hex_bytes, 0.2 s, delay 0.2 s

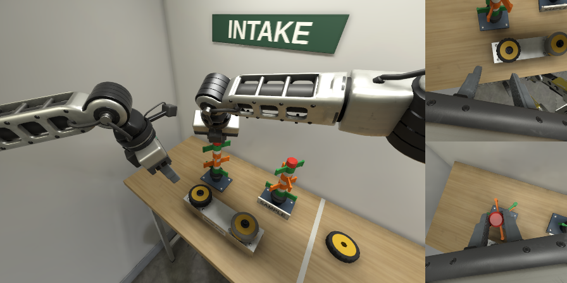R 14 302 411, 4 86 50, 99 1 -10, 25. L -108 317 298, 29 94 18, 53 0 -85, 51. Base. Camera 1340, 0 60 80, 100 0 0

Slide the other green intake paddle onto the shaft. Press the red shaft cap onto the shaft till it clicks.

8328007A7800800800FEF8008008008008008008A6800800800
